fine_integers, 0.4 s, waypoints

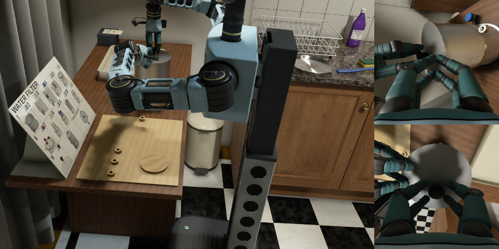R 376 -344 1071, 0 0 -100, 34 -94 0, 28, tips 18 -22 131, 19 22 131, -19 22 131, -19 -22 131. L 388 -272 1053, -14 -87 -47, 8 46 -88, 0, tips 19 5 130, 19 -6 131, -19 -6 132, -19 4 131. Base. Camera 55 1160 1681, 8 -84 -54, -99 -14 7
37601,-34384,107126,30930,5436,-51,2842,1834,-2225,13131,1857,2238,13127,-1857,2200,13148,-1857,-2228,13089,38767,-27235,105256,-2091,-26187,15725,0,1891,453,13006,1857,-620,13117,-1857,-633,13194,-1857,431,13086,0,0,0

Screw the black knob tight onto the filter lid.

37634,-34414,107076,26585,16714,-46,1629,1834,-1625,13131,1857,1638,13127,-1857,1600,13148,-1857,-1728,13089,38758,-27242,105010,-2081,-26182,15693,0,1891,-282,12652,1857,742,12403,-1857,967,12368,-1857,-881,12415,-19,-7,-2
